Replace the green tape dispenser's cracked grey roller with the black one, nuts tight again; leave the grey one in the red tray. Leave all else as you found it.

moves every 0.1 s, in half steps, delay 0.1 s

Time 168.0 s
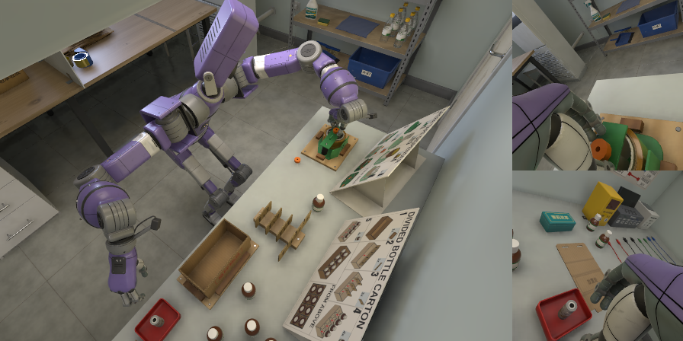C554 R419688296500600500496500400040t515520625i523574625m506574625r490540566e372674367 L581709454500600500511500401033t515477625i523429626m507429625r490459566e550650493

L500500500500506500500t500496500i500503500m500503500
L500500500500508500500t500493500i500506500m500506500
L500500502500506500500
L500500502500506500500t500494500i500506500m500506500
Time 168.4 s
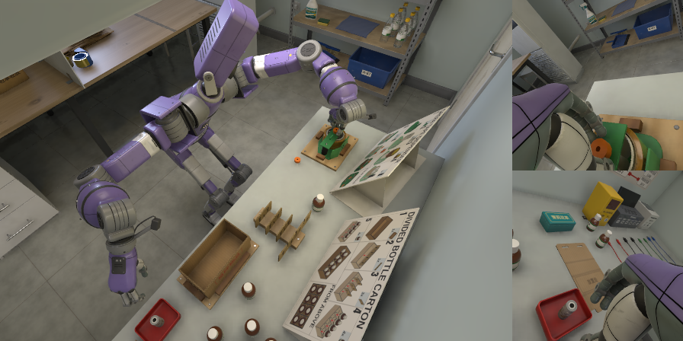C554 R419688296500600500496500400040t515520625i523574625m506574625r490540566e372674367 L580709454500600500507500400024t515473625i523434626m507434626r490459566e550650493

L500500500500516500500t500495498i500501499m499501499
L500500500500534500500t501485495i499505498m499505497r500500498
L500500500500570500500t502476491i499509497m499510495r500500497
L500498500500602500500t502474490i499512496m500513494e497476558
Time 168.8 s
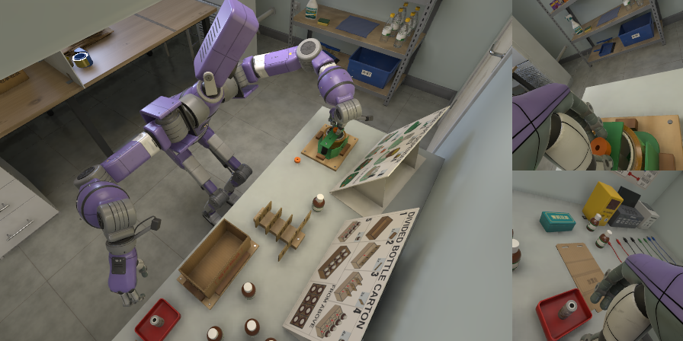C554 R419688295500600500496500400040t515520625i523574625m506574625r490540566e372674367 L581710454500600500480500402019t517469624i523436625m506435625r490459564e550648497

L500498502498616500500i498512496m500514495r500500497
L500498502500620500500i498511496m500514494r500500497e502504596
L498500500500620500500t499475491e508540607
L500500500498620500500m500513495r500500497e505562615
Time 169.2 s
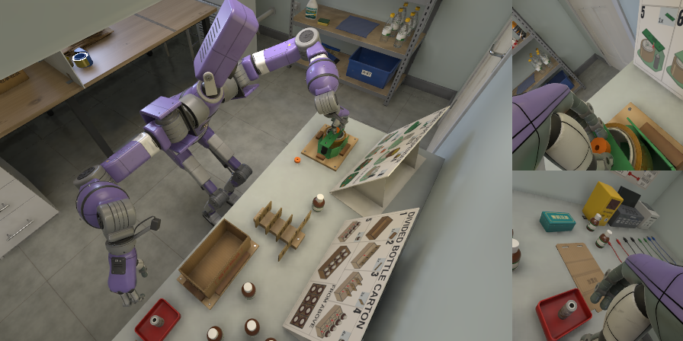C554 R419688296500600500496500400040t515520625i523574625m506574625r490540566e372674367 L580710454500600501413500451017t518469624i523438624m506436625r490459561e550649515

L500498502498618500500e495570621
L502498502498618500500
L502500502500616500500t498475490r500499498
L502500502500614500500
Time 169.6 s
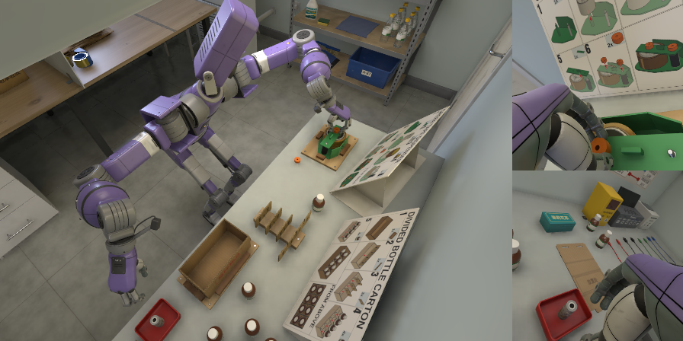C554 R419688296500600500496500400040t515520625i523574625m506574625r490540566e371673367 L580710454500600501406500534017t517469624i524438624m507435625r490459558e548661538

L502498502498606502500
L503498505498600502500r500499499
L504500503498594502500e491508517
L504500503498594502500
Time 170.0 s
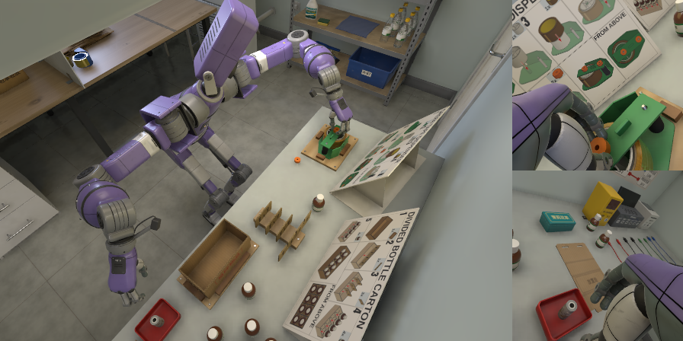C554 R419688296500600500496500400040t515520625i523574625m506574625r490540566e371674367 L580710454501600501455499589017t517469624i524438624m507435625r490458557e544666546

L504498501498594502500
L504500501499602504500e520500457
L504500501500606502500
L504500499500612502500t497475491m499514494r500499499
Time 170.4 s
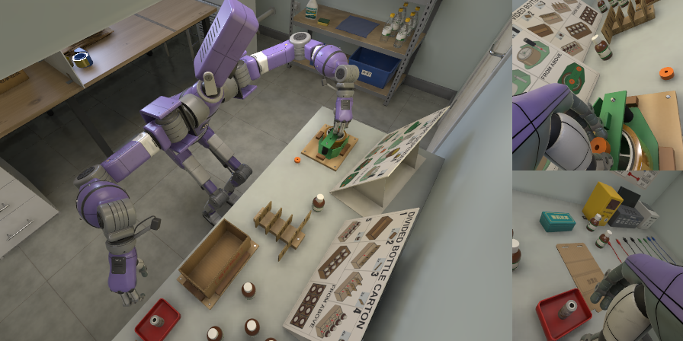C554 R419688296500600500496500400040t515520625i523574625m506574625r490540566e372674367 L580710455501600501525499597017t517469624i524438624m507435625r490458556e548666538

L504500499500616502500e537496393
L502500498502620502500
L503500496502620502500
L501502496502606502500
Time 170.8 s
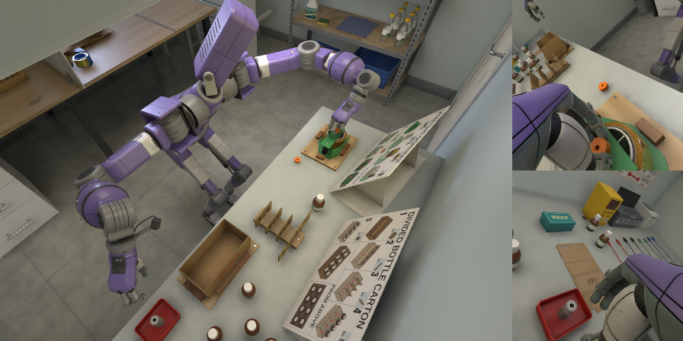C554 R419688296500600500496500400040t515520625i523574625m506574625r490540566e372674367 L581709455501600499589500545017t516469624i524438624m506435625r490457556e555666515

L499502496502584502500e501496411
L499500496502570500500e496478426
L499500496502560500500e492462437
L499498496502538500500
